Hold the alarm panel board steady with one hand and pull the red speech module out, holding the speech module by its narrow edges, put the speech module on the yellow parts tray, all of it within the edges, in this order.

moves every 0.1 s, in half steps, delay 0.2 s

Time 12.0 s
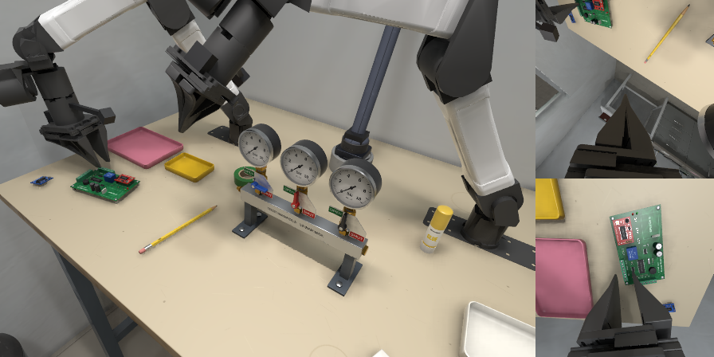C536 R416604398516599498469503405024 L467562364436572472575549455000

R500512500500498500500 L442534561511488529500
R498508502500488500497 L445546557514490525500
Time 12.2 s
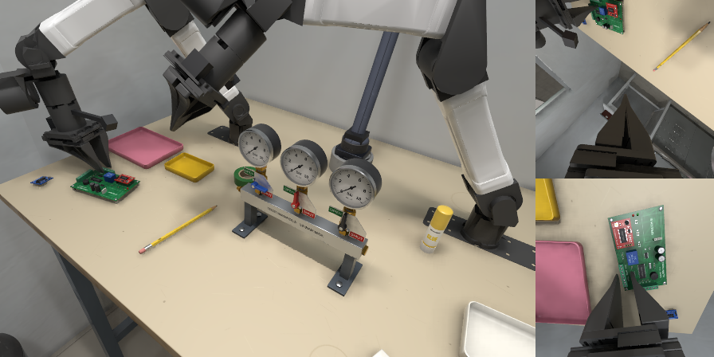C536 R417606398516599499469504405007 L462563370431567472571557459000

R496508504500474500500 L447552553516490524500
R491508505500464500500 L449556550518490522500
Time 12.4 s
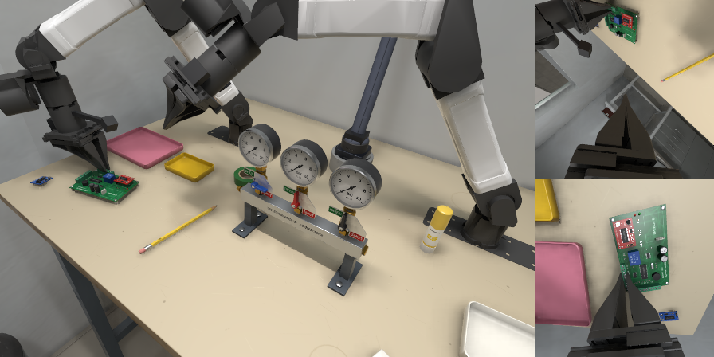C536 R417606398517599499471504404007 L457567376426562473567564464000

R489508505498458500500 L450560546520490520500
R490508503498458502500 L452560540521490516500
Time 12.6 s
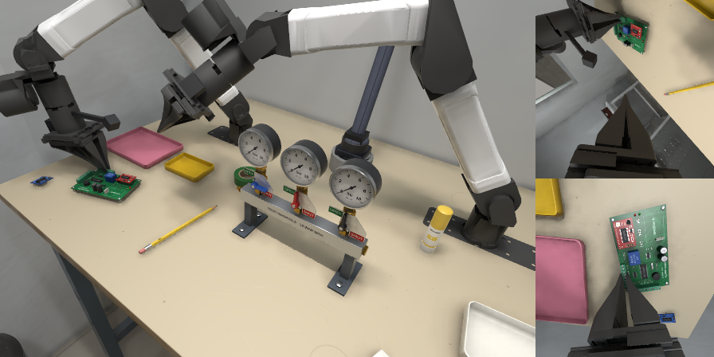C536 R417606399518598500481504402006 L452572380423558474564571470000

R488510503498462502500 L455560534521490514500
R488512499498472502500 L459560526521492512500
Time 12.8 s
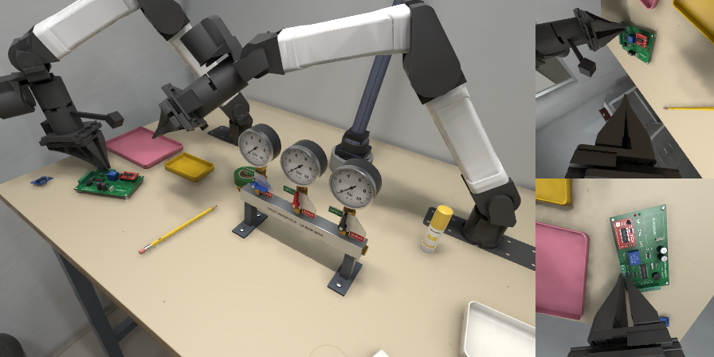C536 R416605399518598502494504400006 L448578384421555475560576476000

R488512497498484504517 L462556523519492512500
L466550519517492510500
